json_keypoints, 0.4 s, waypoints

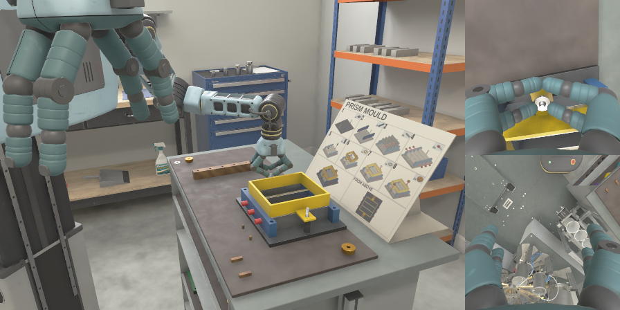R 427 -196 455, 0 0 -100, 0 100 0, 112, tips 19 -66 131, 19 66 131, -19 66 131, -19 -66 131. L 293 529 75, -6 9 -99, 83 55 0, 0, tips 18 7 108, 19 -7 108, -19 -14 110, -19 14 110. Base. Camera 658 -402 539, -44 82 -37, 89 46 -3
{"right": {"points": [427.1, -196.1, 574.8, 427.1, -262.0, 454.8, 427.5, -130.3, 454.8], "thumb": [18.6, -65.9, 131.2], "index": [18.6, 65.7, 131.2], "middle": [-18.6, 65.7, 131.2], "ring": [-18.6, -65.7, 131.2]}, "left": {"points": [300.5, 517.6, 194.6, 301.2, 534.4, 75.4, 284.6, 523.3, 75.4], "thumb": [18.4, 6.7, 108.1], "index": [18.6, -7.2, 108.2], "middle": [-18.6, -13.7, 109.7], "ring": [-18.6, 13.8, 109.7]}, "base": [0.0, 0.0, 0.000]}

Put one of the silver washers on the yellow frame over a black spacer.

{"right": {"points": [427.0, -196.4, 574.8, 427.0, -262.2, 454.9, 427.3, -130.5, 454.8]}, "left": {"points": [300.4, 517.5, 181.9, 301.2, 534.3, 62.6, 284.6, 523.2, 62.6], "thumb": [19.1, 6.9, 108.1], "index": [18.6, -6.1, 107.8], "middle": [-18.6, -9.7, 107.5], "ring": [-18.6, 9.7, 107.5]}}
